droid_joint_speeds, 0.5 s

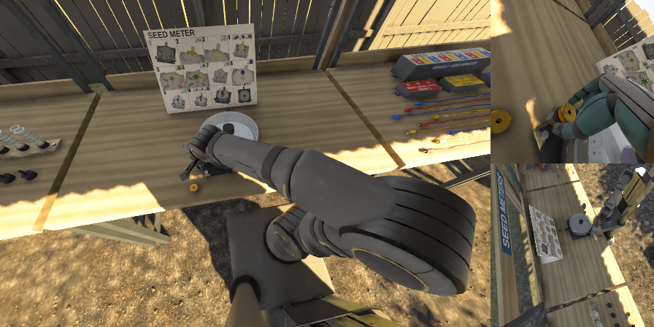R joints -27 -18 16 131 -7 29 18, 322 252 63, 2 1 -100, 85 52 2, 22, tips 13 15 105, 13 64 105, 5 36 62. Torso joints 412. Base. Head -10 58. Camera 7 147 519, 52 -9 -85, -17 -98 0

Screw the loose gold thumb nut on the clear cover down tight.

[-0.80, 0.45, -1.27, -0.44, 1.36, 0.92, -2.99, 0.72, 0.000, 0.000, 0.000, 0.000, 0.000, 0.000, 0.000, 0.000, 0.000, 0.000, 0.000, 0.000, 0.000, 0.00, 0.00]
